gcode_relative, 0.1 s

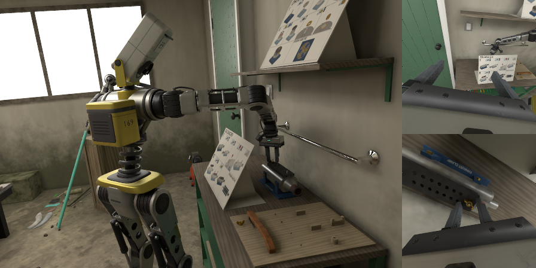R 480 -450 125, 4 -4 -100, 15 99 -3, 33. L 402 257 519, 51 -80 -30, -86 -49 -14, 110. Base. Camera -710 -820 552, 82 53 -21, 53 -84 -9

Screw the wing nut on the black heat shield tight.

T1 G91 G1 X0.1 Y0.3 Z0.0 A0.0 B0.0 C0.0 S0.0
